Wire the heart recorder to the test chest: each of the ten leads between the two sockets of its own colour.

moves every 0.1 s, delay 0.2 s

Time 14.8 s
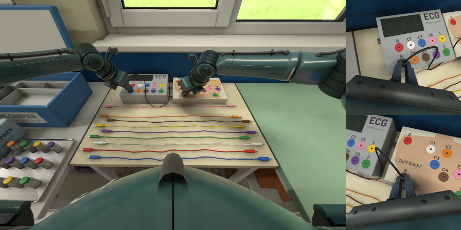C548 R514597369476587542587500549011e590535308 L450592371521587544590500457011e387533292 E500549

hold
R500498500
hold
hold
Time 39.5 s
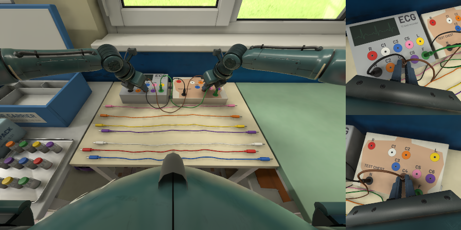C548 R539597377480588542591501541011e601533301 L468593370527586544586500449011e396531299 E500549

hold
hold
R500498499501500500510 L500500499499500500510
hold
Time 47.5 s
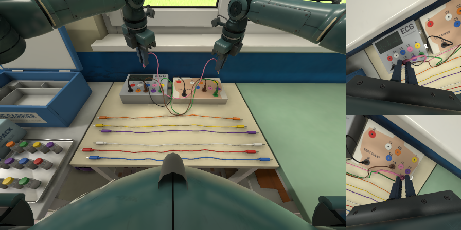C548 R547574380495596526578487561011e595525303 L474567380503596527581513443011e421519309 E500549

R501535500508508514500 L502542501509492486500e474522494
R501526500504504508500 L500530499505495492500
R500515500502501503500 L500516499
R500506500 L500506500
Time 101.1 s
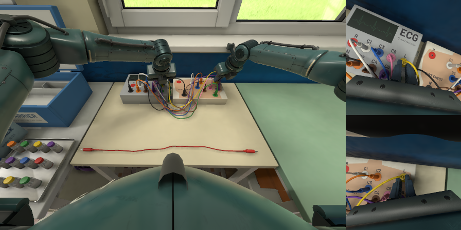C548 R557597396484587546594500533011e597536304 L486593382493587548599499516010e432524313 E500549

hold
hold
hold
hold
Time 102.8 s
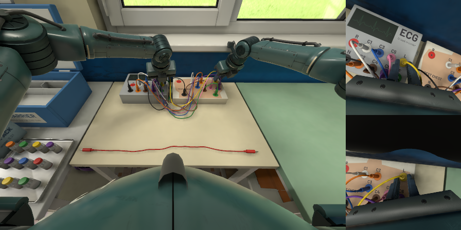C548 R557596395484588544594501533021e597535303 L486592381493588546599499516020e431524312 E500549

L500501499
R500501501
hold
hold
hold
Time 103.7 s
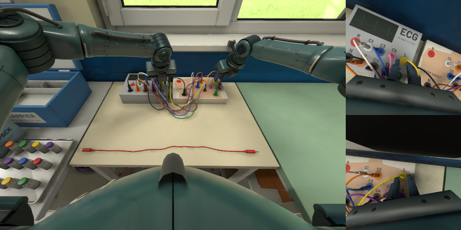C548 R558591393484588544594500533021e600533301 L487586378493589546599500516020e430520311 E500549

R509457475490490486500 L495460470486514512500
R508457471488488483500 L486465466484517514500
R507465465487488482500 L476478463483517515500e490483491
R507476458487488482500 L468491463482517515500e485488491
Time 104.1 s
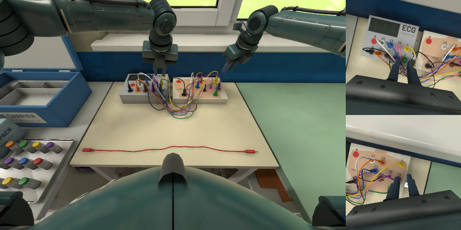C548 R562573382496595531588488546021e600521299 L484569365485594532598517495020e429511308 E500549

R506489452486487482500 L463501464482517515500e481495493
R505499450486487482500 L460506465482517515500e480498493
R503506450486488482500 L460508466482517515500e481498493
R503509450487488481500 L460508466483517515500
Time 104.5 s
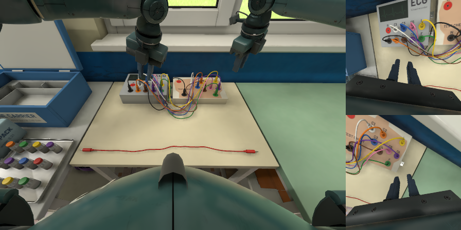C548 R564567363517597514573478564021e601514296 L470568350471595514588532465020e421507305 E500549

R503510449487487481500e499491497 L461508466483517515500
R503511450486487482500e497492499 L461509467483517515500e489492491
R502514452486488482500e494496502 L463512467483517515500e492491492
R502518454486488482500e492500506 L465515467483516515500e492499495
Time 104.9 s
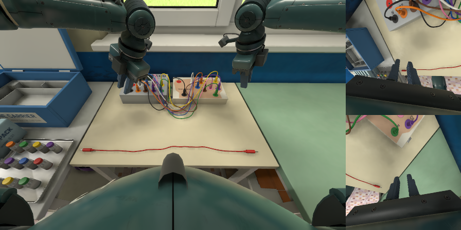C548 R566571342541591502553474581021e601510294 L453571336452588501567537436020e414506301 E500549

R502524456486488482500e485497509 L467520469483516515500e493506500
R503528458486488482500e479495512 L470525469483516515500
R504530462487488482500e476502516 L474529470483516515500
R504533464487488482500e474513521 L476531472483517515500
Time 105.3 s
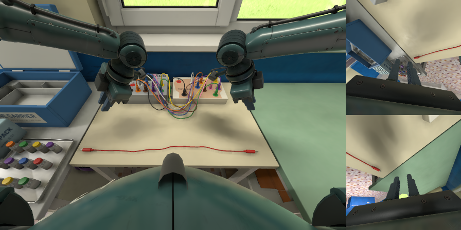C548 R567580323564576495531480593021e595509298 L439579322434575495541530414020e411507300 E500549

R504535464487488482500e470522524 L477533473483517515500
R503534464487488483500e469526523 L478533472484516514500
R502529469489490486500 L480531473484515513500
R501522476492492489500 L482527477486514512500
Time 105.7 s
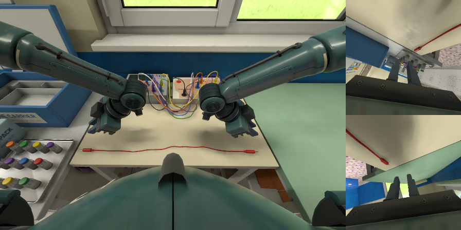C548 R569594307583556496509493599021e583517307 L429593310418557497513513402020e414515305 E500549

R501514485495496494500 L487519484491509508500
R501508492498499498500 L493511491
R501504496 L497505496
R500502498 L499503498500500500500
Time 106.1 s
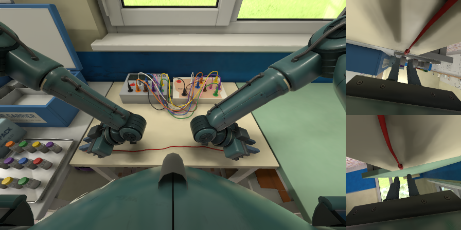C548 R569601300588547499501500600021e576524311 L423601302412547502498500400020e418523309 E500549

hold
L500500500
hold
hold
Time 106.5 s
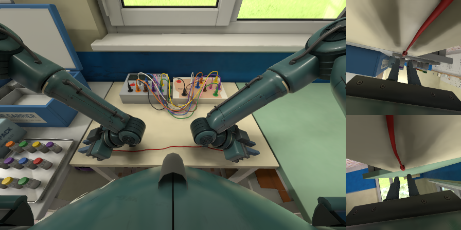C548 R569601300588547499501500600021e576525311 L423602302412547502498500400020e418523309 E500549

hold
hold
hold
L500499500
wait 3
R499507501500501500500 L500507501500499500500
R498513503500502500500 L500513502
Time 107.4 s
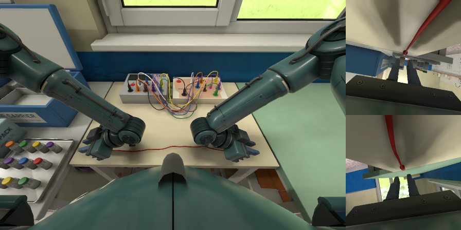C548 R569601300588547499502500600021e576525311 L423601302412547502498500400020e418523309 E500549

R499516503 L500516502
R500514501500501500500 L500514501
R500509499 L500509500
hold
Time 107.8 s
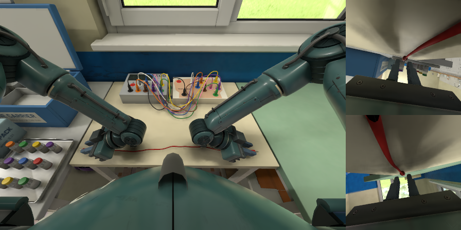C548 R569606301588547497503500600021e574529312 L423607303412547501499500400020e419528310 E500549

hold
R500502500500500501480 L500501501500500499480
hold
L500501500
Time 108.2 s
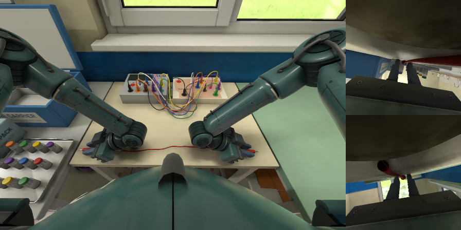C548 R569607301589546497504500600021e574530312 L423608303411546501499500400020e419528311 E500549

L500501500500500500500
hold
hold
R494491511503502504500 L503491508501498496500
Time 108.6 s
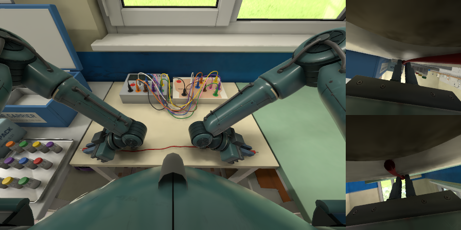C548 R569607300589546496504500600011e574530312 L423608303412547501499500400010e419528311 E500549

R487480521506505508500 L506480516503497491500
R482469529508508511500 L508470522505495487500
R478464534510509514500 L510465525507494484500
R475461539512510516500 L512461531508493481500e474468476
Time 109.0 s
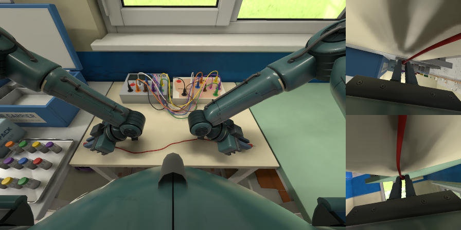C548 R564600308583555494511494599011e577523310 L425600308417556499504504400010e413520307 E500549

R473463542513511516500 L513462535508492480500e475473476
R471471546513512517500 L515467540508492480500e481484482
R468478551513512518500 L516472545509491479500e486492487
R467482553513512518500 L517476548509491479500e491497492
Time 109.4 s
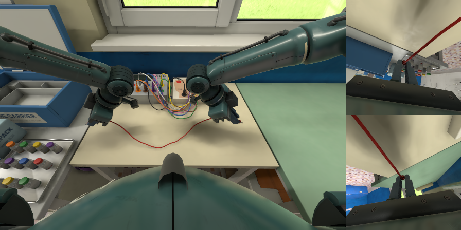C548 R552585326566575494530481593011e581513306 L431585323437578498518512402010e403510297 E500549

R466485553514512518500 L517480548509492479500e494501496
R466486554515512519500 L517481548509492478500e497503499
R465486555515513519500e482502506 L517482548509492478500e499504501
R464487556515513519500e479504506 L516482548509492478500e501505504
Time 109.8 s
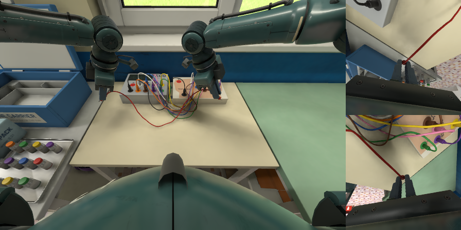C548 R538578348543590500553475581011e576513308 L438575344464593503535516408010e401509295 E500549

R464488555515513519500e478507507 L516483548509492479500
R465488555515513520500e476509507 L516483548509491478500
R465488556515513520500e473511506 L516485547509491478500
R464491555515513520500e470514506 L515495545510491478500
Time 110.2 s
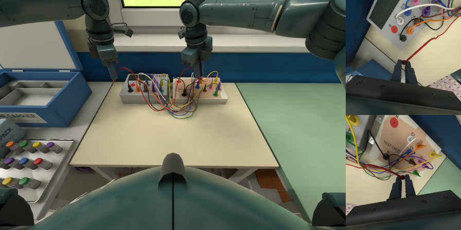C548 R523572372517598513574478563011e566515310 L445568364494599512551513415010e402512298 E500549

R465498552515514520500e471517505 L514510541510491479500
R474521541515514519500e493521504 L508531528509491479500
R484542527515512517500 L502545513508492480500
R493549512511509514500 L499542503506495485500
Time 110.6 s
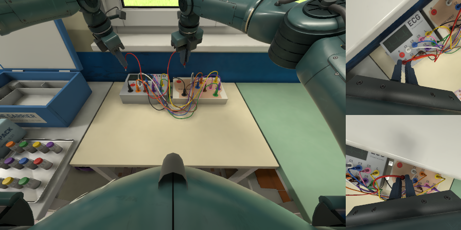C548 R510572393494594533590491543011e556522313 L450571381523594526565506424010e401520300 E500549

R497544503507506510500 L500531500503497492500
R499530499504503505500 L500519500
R500516499 L500510500
R500506500500500500500 L500504500500500500500
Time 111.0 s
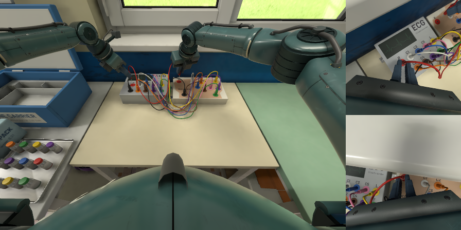C548 R508589396484588545594500533011e564531314 L449585382534588533570500428010e395530298 E500549

R500503500
hold
hold
hold
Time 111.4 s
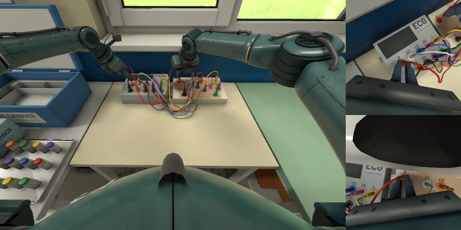C548 R508591396484588545594500533011e564532314 L450586382534588533570500428010e395530298 E500549

R499503499 L500503499
R499505498 L500506498
R499506499 L499507499
R500506500 L499507500
R500507500 L500507500
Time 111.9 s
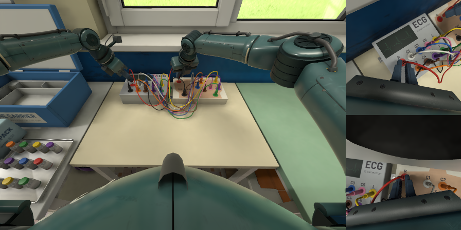C548 R508592396484588545594500533011e564532314 L449588381534588533570500428010e394531298 E500549

R500508500 L500508500
R500506500 L500506499
hold
hold
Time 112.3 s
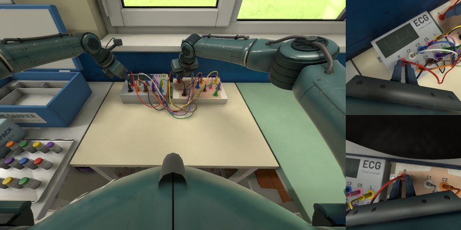C548 R508595396484588546594500533011e564534314 L449590382534588534570500428010e394532298 E500549

hold
R500507500498500500500 L500509500
R500512500e495503501 L500515499498500501500
R500518499498500501500 L500520499e504503504
R500522499 L499525499
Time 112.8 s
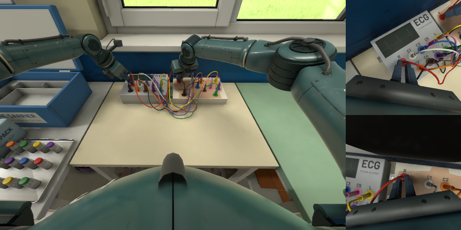C548 R508596396484588545594500533011e564534315 L449591382534588534570500429010e394533298 E500549

R500520499 L499523499
R500518498 L499519498
R500512498 L499512499
R500505499 L499505499
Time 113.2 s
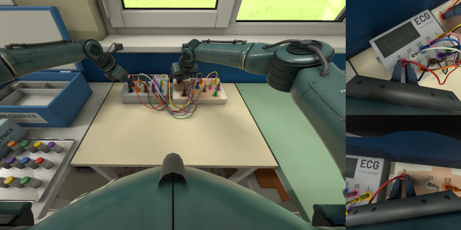C548 R508598397483587547594501533011e564535315 L449593383535587536570501429010e394534299 E500549

R500502499 L499501499
R500499499 L500499499
L500498499499500501500
hold
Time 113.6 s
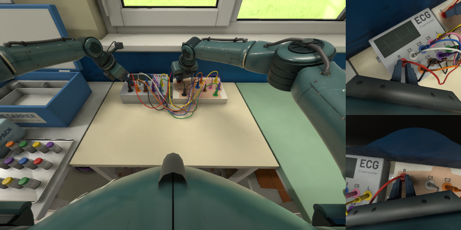C548 R508597396483588544594501533011e564534314 L449593381534588533570500428010e395533298 E500549

hold
R499499499500500500510 L500498499500500500510
hold
hold
hold
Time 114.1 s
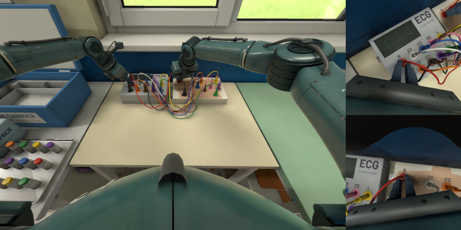C548 R507597395484588544594501533016e564534314 L450593381534588533570500429018e395532298 E500549

R501500501
hold
hold
hold
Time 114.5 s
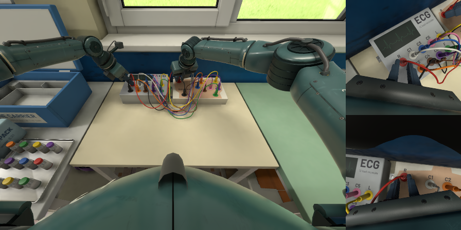C548 R508597396484588544594501533021e564534314 L449592381534588533570500429020e395532298 E500549

R503486493 L495487495
R505472486 L489472489
R507460480500500500500 L485460485
R508457477e522470491 L483458483e485480483
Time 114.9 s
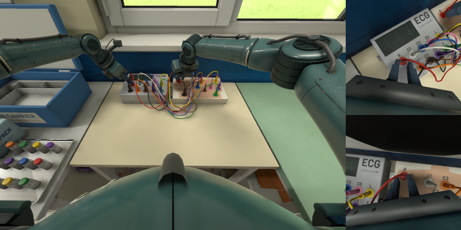C548 R509591393484588544594501533021e568530313 L447587379534588533570500429020e392530295 E500549

R510456475e524468488 L481457480e484481480
R512459472 L480459476
R516466468 L477467472
R521474464 L475474467
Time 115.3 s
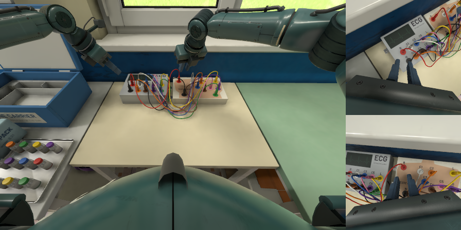C548 R513573382484588544594501533021e578518309 L439569371533588534570500429020e385523287 E500549

R523484462 L475483464
R521491465e531490480 L477492467
R513497478e518493487 L485498480499501500500
L495500493
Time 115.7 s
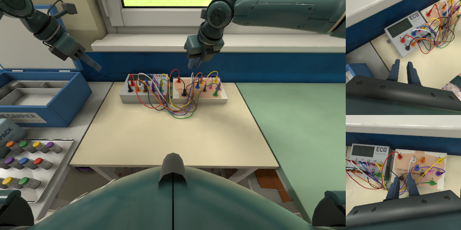C548 R522564367484588544594501533021e593512300 L429560357533588534570501429020e375524273 E500549

R501502500
hold
L500500500
hold
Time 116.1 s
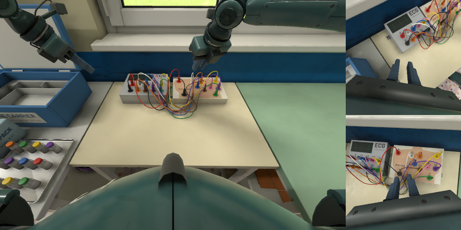C548 R523564365484588544594501533021e594511299 L428560355534588533570500428020e374525271 E500549

hold
hold
hold
hold
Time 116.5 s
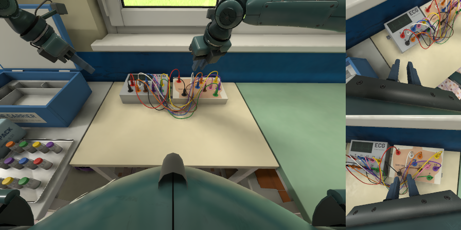C548 R523564365484588544594501533021e594511299 L428560355534588533570500428020e374525271 E500549

hold
hold
hold
hold
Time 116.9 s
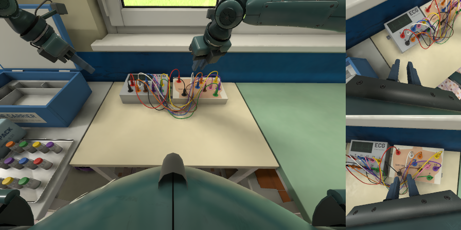C548 R523564365484588544594501533021e594511299 L428560355534588533570500428020e374525271 E500549

done
